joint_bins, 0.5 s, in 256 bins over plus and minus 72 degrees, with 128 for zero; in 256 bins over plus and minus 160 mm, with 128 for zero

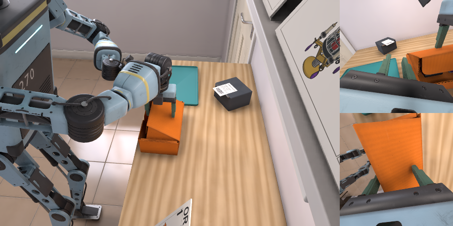R joints 90 2 -84 69 75 -89 -23, 502 41 100, 2 1 -100, 100 -2 2, 83. L joints 40 50 -65 127 -33 -65 60, 481 199 124, 98 -6 -18, -13 -91 -40, 30. Torso joints 499. Base. Camera 613 -734 811, -7 74 -67, 99 10 0

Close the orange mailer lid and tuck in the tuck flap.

126 130 127 135 125 130 133 231 175 130 111 100 185 147 42 88 128 128 128 128
